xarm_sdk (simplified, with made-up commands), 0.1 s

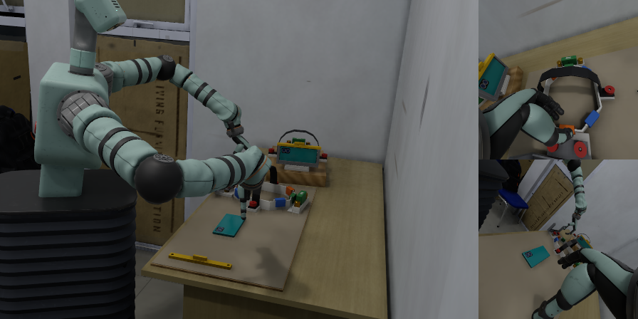R 457 -222 168, 5 16 -99, 29 94 16, 81, tips 12 -9 103, 18 87 105, 3 88 105. L 573 239 118, -32 -30 -90, -95 5 32, 26, tips 13 -20 104, 17 -59 105, 3 -59 105. Base. Camera 103 -1387 685, 26 92 -30, 97 -25 6
right.set_servo_cartesian([456.9, -222.4, 167.6, 170.5, 0.2, 163.1])
right.set_gripper_position(850)
right.move_thumb(12.4, -9.3, 103.4)
right.move_index(17.7, 87.3, 104.9)
right.move_middle(3.3, 87.9, 105.4)
left.set_servo_cartesian([572.6, 238.8, 118.2, 160.7, -17.3, -87.2])
left.set_gripper_position(274)
left.move_thumb(13.1, -20.2, 104.2)
left.move_index(17.4, -58.8, 105.4)
left.move_middle(3.1, -58.7, 105.0)
base.move(0.0, 0.0, 0.0)

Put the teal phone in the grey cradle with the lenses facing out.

right.set_servo_cartesian([457.9, -197.6, 165.0, 171.1, 0.6, 172.2])
right.set_gripper_position(845)
right.move_thumb(12.4, -9.6, 104.2)
right.move_index(17.7, 88.0, 104.9)
right.move_middle(3.1, 87.8, 105.2)
left.set_servo_cartesian([572.1, 237.2, 130.1, 155.1, -18.2, -78.0])
left.set_gripper_position(278)
left.move_thumb(12.9, -20.4, 104.2)
left.move_index(17.4, -58.2, 105.4)
left.move_middle(3.1, -58.8, 104.9)
